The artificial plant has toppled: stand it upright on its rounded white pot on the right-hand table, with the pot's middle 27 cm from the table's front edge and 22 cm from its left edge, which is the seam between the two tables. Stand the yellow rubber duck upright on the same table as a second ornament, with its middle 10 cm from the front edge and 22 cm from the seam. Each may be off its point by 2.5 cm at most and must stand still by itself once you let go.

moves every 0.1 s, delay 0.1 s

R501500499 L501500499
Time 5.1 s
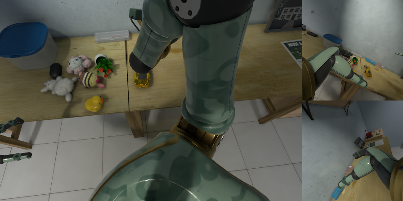C563 R512571353483529594598500518081t513490603i518589604m503590605e514515285 L423590271579528554556499417081t513510603i518411604m503411605e420540198

R499502500500498498500
R495504502500496494500
R491507504500493491500
R487509504501491488500 L501500500
R485510504501490486500
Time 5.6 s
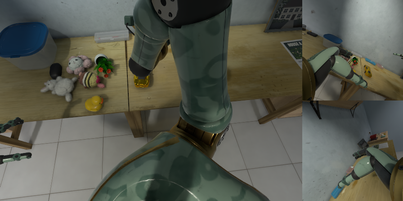C563 R508574354479531593596490526081t513490603i518589604m503590605e510517287 L423590271579528554556499417081t513510603i518411604m503411605e420540198

R484510505500489486500
R485510505500489486500
R486510505500489486500
R485510505501489486500
R485511504501489486500
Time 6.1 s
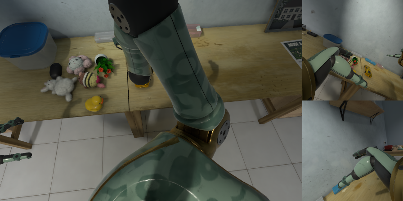C563 R500579356470536588584466542081t513490603i518589604m503590605e499523291 L423590271579528554556499417081t513510603i518411604m503411605e420540198

R485512504500490485500
R485511504500490485500
R485511504500489486500
R484512504501489486500
R484512504501489486500
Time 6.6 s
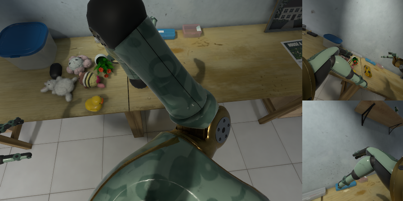C563 R489586359464546581558443558081t513490603i518589604m503590605e491530294 L423590271579528554556499417081t513510603i518411604m503411605e420540198

R485512503500489486500
R485512503500489486500
R485512503500490486500
R485513503500490486500e498509509
R484513503501489486500e499508510
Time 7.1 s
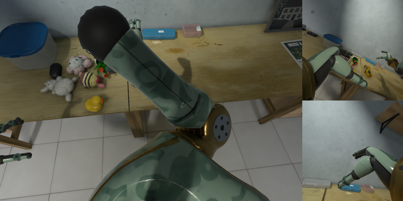C563 R479593361462555574527430566081t513490603i518589604m503590605e485537295 L423590271579528554556499417081t513510603i518411604m503411605e420540198

R485513503501489486500
R486513503500489486500
R485514502500489486500
R485514501500490485500
R486514502501490485500e500506507
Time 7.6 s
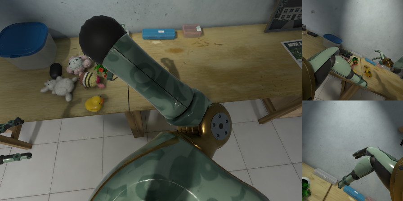C563 R470601362464565567493427567081t513490603i518589604m503590605e483542297 L423590271579528554556499417081t513510603i518411604m503411605e420539197

R486514502501489486500e502506509
R486514502500489486500
R486514501500489486500
R486514501500489486500
R487515501500490486500
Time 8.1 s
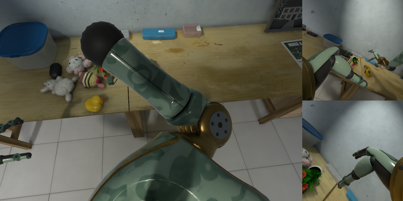C563 R461610363471574561459433561081t513490603i518589604m503590605e482545299 L423590271579528554556499417081t513510603i518411604m503411605e420539197

R487515501501490486500
R487515501501489486500
R488515502500489486500e502506508
R489515502500490486500e503505509
R489514501500490486500
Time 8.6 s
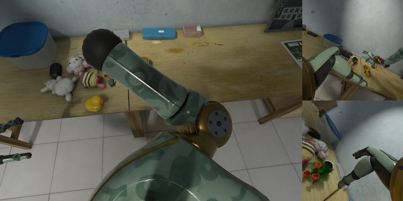C563 R454619364480580557431448549081t513490603i518589604m503590605e481550300 L423590271579528554556499417081t513510603i518411604m503411605e421539197

R488515500500489486500
R488515501501489486500
R489514501501490487500
R491512500500491488500
R493511500500492490500
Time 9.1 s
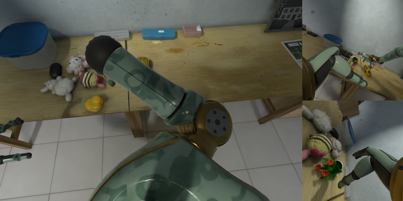C563 R447627365491583555411469533081t513490603i518589604m503590605e480554302 L424590271579528554556499417081t513510603i518411604m503411605e421539197

R494509500500494492500
R495507500500495493500
R497504500500497496500
R500502499500499499500
hold
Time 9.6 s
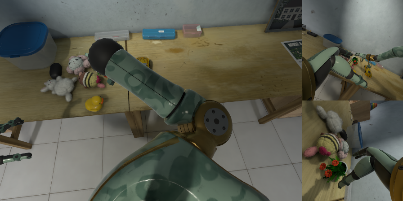C563 R444631365497584555405481524081t513490603i518589604m503590605e480557303 L424590271579528554556499417081t513510603i518411604m503411605e421539197

hold
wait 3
R503500499
hold
R502499499
hold
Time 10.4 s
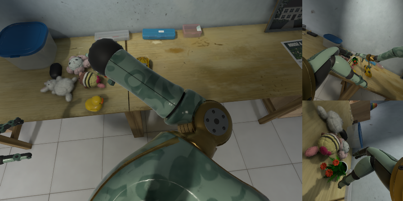C563 R444631365497584555405481524081t513490603i518589604m503590605e480557303 L424590271579528554556499417081t513510603i518411604m503411605e421539197

hold
R499507504
R497515508
R496521512
R496524514
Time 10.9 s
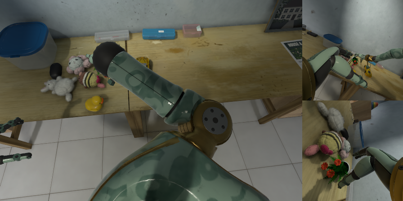C563 R443636368497584555405481524081t513490603i518589604m503590605e480561305 L423590271579528554556499417081t513510603i518411604m503411605e421539197

R496521513
R497517510t500504501i500496501m500496500
R498512506t500505501i500497501m500498500
R499507503t500517504i500489503m500494501
R501503501t500505501i500497501m500499500
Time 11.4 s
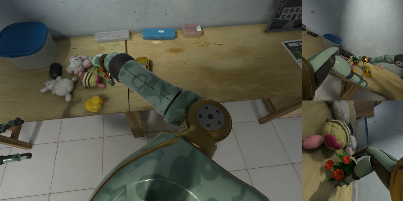C563 R441645374497584555405481524081t513493604i518586605m503587605e484575311 L424590271579528554556499417081t513510603i518411604m503411605e421539197

Rt500498500i500500499m500498500
Rt501493498
hold
Rt500498500
hold
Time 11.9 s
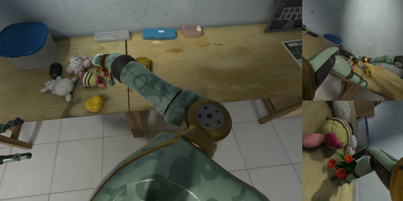C563 R440646375497584555405481524077t513494605i518581607m503585605e485577311 L424590271579528554556499417081t513510603i518411604m503411605e421539197

R502499496
hold
hold
hold
Rt500505500i500501499m500495500
Ri500501499
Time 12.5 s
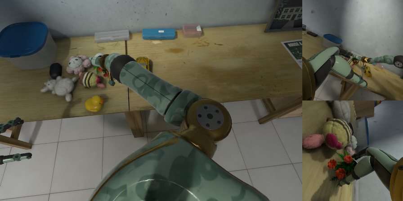C563 R440646374497584555405481524077t513494605i518581607m503585605e485576311 L424590271579528554556499417081t513510603i518411604m503411605e421539197

Ri500502499
Rt500504500m500495500
Rt500504500m500495500
Rt500504500i500506498m500495500
Rt500504500i500508498m500495500
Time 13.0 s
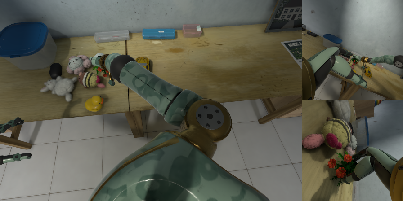C563 R440646374497584555405481524064t513501605i517579607m504576605e485576311 L424590271579528554556499417081t513510603i518411604m503411605e421539197

Rt500504500m500495500
Rt500504500m500495500
Rt500504500m500500499
Rt500504500m500501500
Rt500504500m500501500
Rt500504500
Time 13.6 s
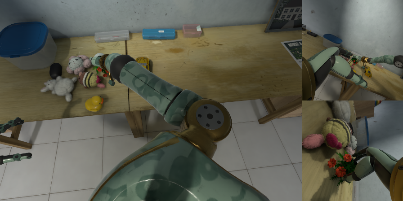C563 R440646374497584555405481524062t512506605i518587605m504573605e485576311 L424590271579528554556499417081t513510603i518411604m503411605e421539197

Rt500504500
hold
Rt501502500i500498501m500499500
Rt501508500i500494502m500496500
Rt501514498i500490502m500494499
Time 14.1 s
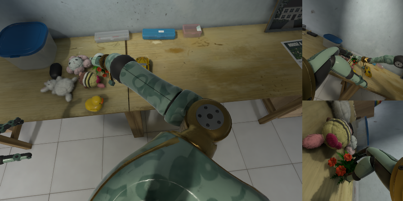C563 R440646374497584555405481524059t512509605i518586605m504574605e485576311 L424590271579528554556499417081t513510603i518411604m503411605e421539197

Rt501515498i500491502m500493499
Rt501513498i500491501m500491499
Rt501510498i500493500m500491499
Ri500494500m500490499
Rt501508498i500496499
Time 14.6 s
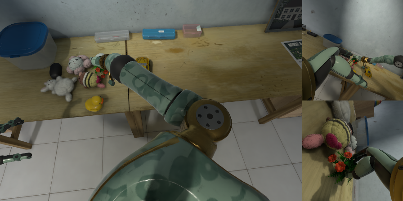C563 R440646375497584555405481524039t513521603i517574607m503570605e485576311 L424590271579528554556499417081t513510603i518411604m503411605e421539197

R503495497t501508498i500497499m501490498
R505485495499501500500t501509498i500496499m501491499
R508474493498503502500
R510464492497505503500
R514459493496507504500t500508498i500494499m500494499
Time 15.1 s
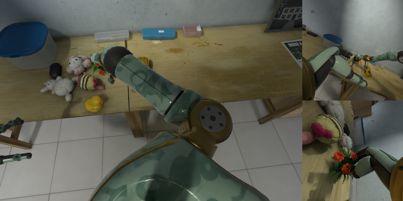C563 R443638373497585553406479528026t514527602i518569606m504562604e483568310 L424590271580528554556499417081t513510603i518411604m503411605e421539197

R520461495495510505500
R523470500494512506500t500509498i500493499m500494499
R524482504493514508500t500510498m500494500
R526490507492515508500t500511497i499494499
R526492508492514508500t500511497i499493499m500494499
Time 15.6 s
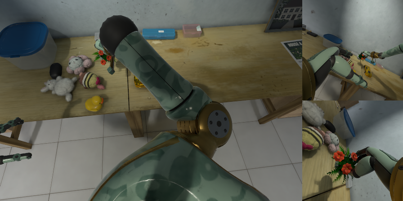C563 R453622373497590544418473550023t514528603i518567606m503559605e487549309 L423590271579528554556499417081t513510603i518411604m503411605e421539197

R525492508493514508500t500511497m501493498
R525491507493515508500t499506499i499496500m501495499
R525492506493514508500
R525493506493514507500
R525493507493514507500
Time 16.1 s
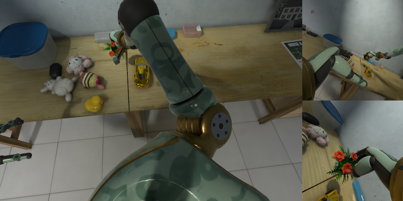C563 R467618377493595531439471574022t514528603i518567606m503559605e496542313 L423590271579528554556499417081t513510603i518411604m503411605e420539197

R525494507493514508500
R525495506493515508500
R525496506493515508500
R525497506493514508500
R525498505493514507500
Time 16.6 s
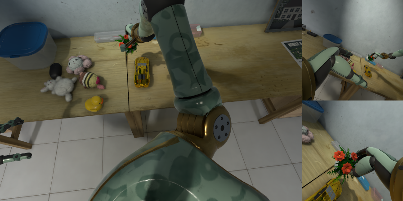C563 R480616380485597520467476591022t514528603i518567606m503559606e506538316 L423590271579528554556499417081t513510603i518411604m503411605e420539197

R525500505493514507500
R525501505493514508500
R525501505493514508500
R525502505493514508500
R524503505493514508500
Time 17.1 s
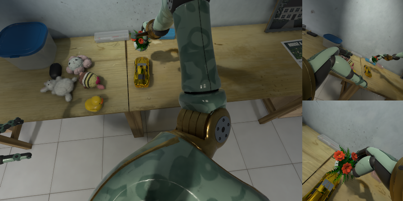C563 R493616384475596512496487599022t514528603i518567606m503559606e517538320 L423590271579528554556499417081t513510603i518411604m503411605e420539197

R524503504493514507500
R524503504493514507500
R524504504493515508500
R525504504493515508500
R525503505493514507500t498507498m501494498
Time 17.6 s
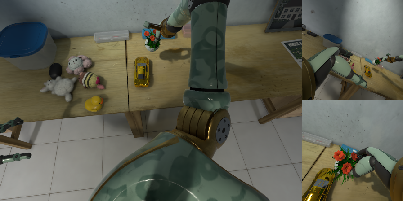C563 R505619387464593506521502598022t514528603i518567606m503559606e527540322 L423590271579528554556499417081t513510603i518411604m503411605e420539197

R523506504493514507500
R521512503493514507500
R519518502494512507500
R514522501495511506500
R511523500496510505500
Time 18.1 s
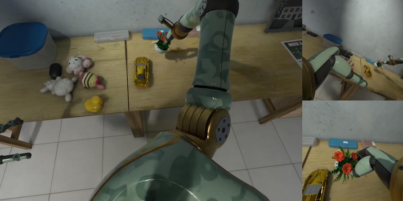C563 R517626390451587505546521586022t514528603i518568606m503559605e535547325 L423590271579528554556499417081t513510603i518411604m503411605e420539197

R508521500497508504500t499509497i499494499
R506516499497505503500t499510497i499493499m500493498
R505511498498504502500t499512496i499492499
R503506498t499509497i499494500
Rt498507498i499496500m501494498
